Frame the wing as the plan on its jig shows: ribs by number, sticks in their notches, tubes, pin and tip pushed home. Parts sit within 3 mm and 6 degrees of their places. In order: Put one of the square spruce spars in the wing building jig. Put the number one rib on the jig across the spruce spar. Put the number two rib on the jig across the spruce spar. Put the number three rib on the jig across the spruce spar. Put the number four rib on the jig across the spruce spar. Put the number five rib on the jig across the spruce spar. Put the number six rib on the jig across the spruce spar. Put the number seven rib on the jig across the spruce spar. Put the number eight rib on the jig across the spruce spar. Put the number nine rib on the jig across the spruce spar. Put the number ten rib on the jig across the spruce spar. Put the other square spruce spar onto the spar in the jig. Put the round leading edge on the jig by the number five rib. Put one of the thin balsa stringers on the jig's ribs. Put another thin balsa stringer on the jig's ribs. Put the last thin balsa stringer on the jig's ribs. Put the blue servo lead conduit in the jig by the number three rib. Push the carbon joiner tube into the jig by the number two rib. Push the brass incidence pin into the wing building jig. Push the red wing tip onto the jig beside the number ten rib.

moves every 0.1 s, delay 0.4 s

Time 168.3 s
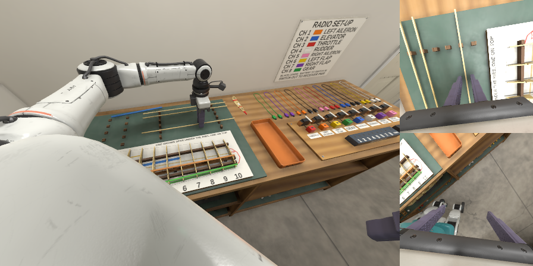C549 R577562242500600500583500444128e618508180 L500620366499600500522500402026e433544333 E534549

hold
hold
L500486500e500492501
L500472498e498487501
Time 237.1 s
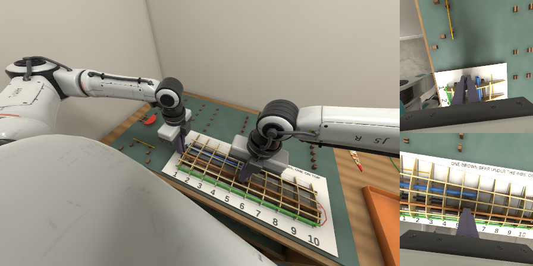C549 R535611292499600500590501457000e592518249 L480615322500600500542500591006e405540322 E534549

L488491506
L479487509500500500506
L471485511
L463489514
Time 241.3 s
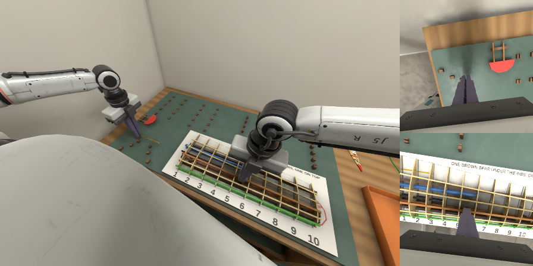C549 R535611292500600500590501457000e591518249 L431616347500600500543500590003e377535292 E534549

L535501508
L528501502
L522500497
L517500495e509498508
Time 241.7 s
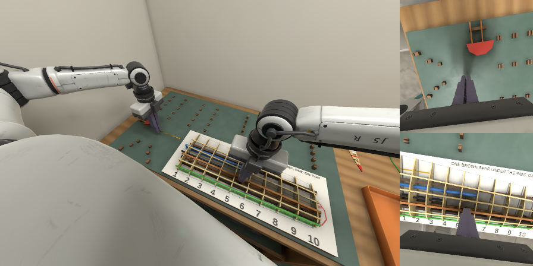C549 R535611292499600500590501457000e591518249 L451617353500600500543500590003e389538309 E534549

L511500495
L505500498
hold
R501503500
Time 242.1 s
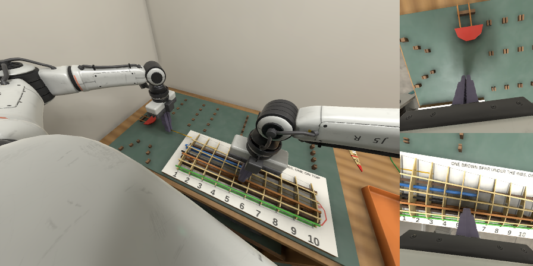C549 R535611292499600500590501457000e591518249 L463617353500600500543500590003e397540317 E534549

hold
R501504500 L500500500
hold
hold
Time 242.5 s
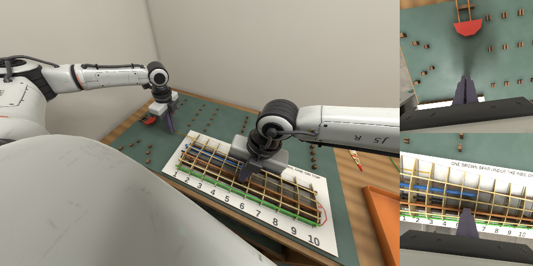C549 R535610292499600500590501457000e591518249 L465617352500600500543500590003e399539318 E534549

hold
L501501500
L502501500
L504500499
L505500498
L505500498
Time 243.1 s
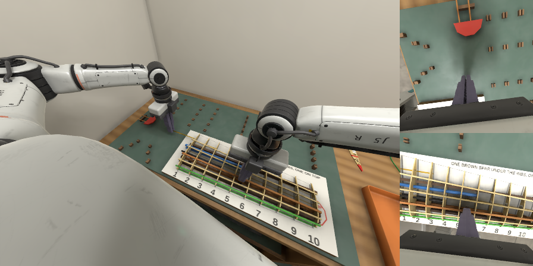C549 R535610292499600500590501457000e592518249 L465617352500600500543500590003e399539318 E534549

L505500498
L504500498
L503501499
hold
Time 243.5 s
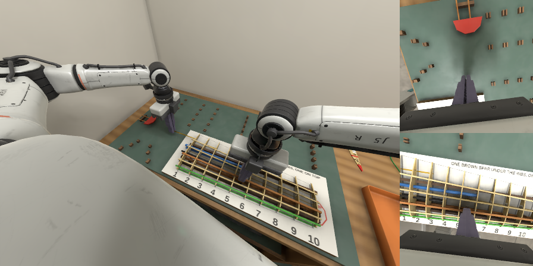C549 R535610292499600500590501457000e592518249 L467617352500600500543500590003e400539319 E534549

hold
L501500500499500500508
L507500497
L514500494500500500500
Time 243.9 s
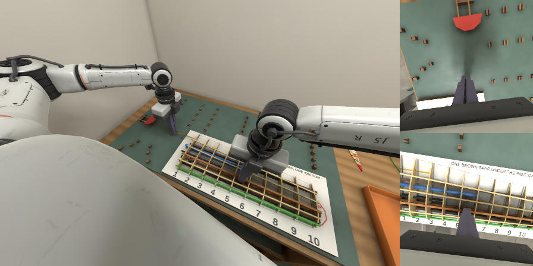C549 R535610292499600500590501457000e592518249 L468617351500600500543500590003e401539320 E534549

L518500492
L520500491500500500508
L521501490
L522501490
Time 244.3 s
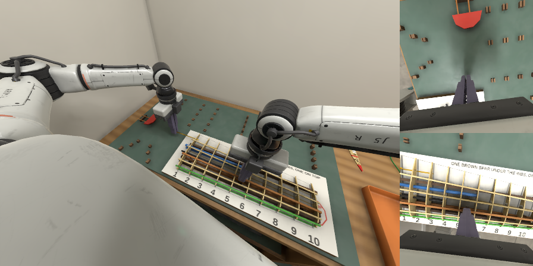C549 R535610292499600500590501457000e592518249 L471617350500600499543500590003e402539320 E534549

L522500490
L520500491
L516500492
L512500494
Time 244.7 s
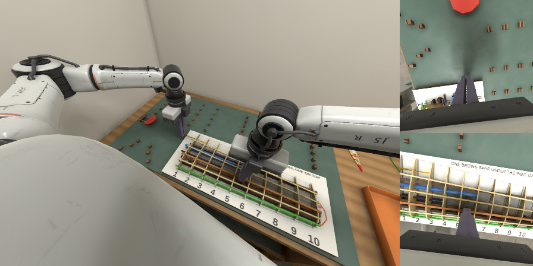C549 R535610292499600500590501457000e592518249 L479617346500600500543500590003e407540324 E534549

L508500497
L504501499
hold
hold
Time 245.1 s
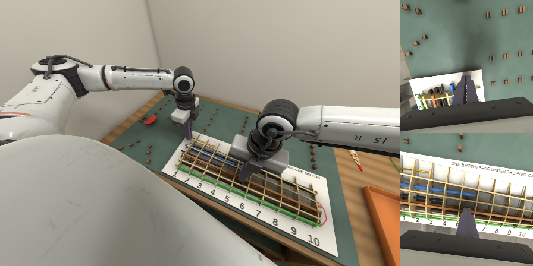C549 R535610292499600500590501457000e592518249 L487617342500600500542500591003e414541327 E534549

hold
L500500501500500500510
L500500501500500500507
hold
L500500500
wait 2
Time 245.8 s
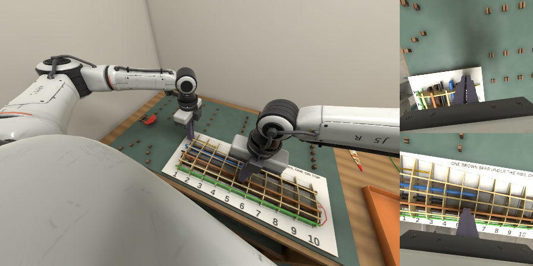C549 R535610292499600500590501457000e592518249 L489617341500600500543500590003e415542328 E534549

R500497500 L496497503
R500485500 L489491506
R501470499 L486483507500503500540e488490495
R504458495 L489477505500508500540
